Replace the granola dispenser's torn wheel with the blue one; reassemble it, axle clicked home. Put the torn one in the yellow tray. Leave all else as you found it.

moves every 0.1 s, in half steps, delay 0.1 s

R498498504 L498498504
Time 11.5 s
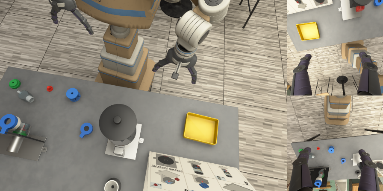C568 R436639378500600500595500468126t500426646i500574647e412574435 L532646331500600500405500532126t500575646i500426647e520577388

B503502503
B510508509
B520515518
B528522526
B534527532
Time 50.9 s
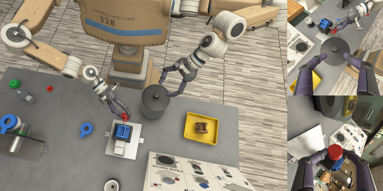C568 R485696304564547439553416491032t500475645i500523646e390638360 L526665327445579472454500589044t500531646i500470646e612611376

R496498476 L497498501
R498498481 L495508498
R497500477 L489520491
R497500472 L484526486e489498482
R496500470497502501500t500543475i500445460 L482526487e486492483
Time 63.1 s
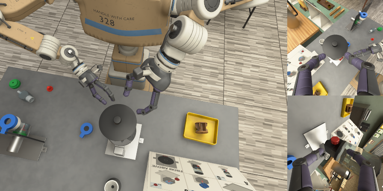C568 R467683319564547439553416491063t500460646i500539647e370626371 L496626297450579463442502581050t500534646i500467646e571582362

done
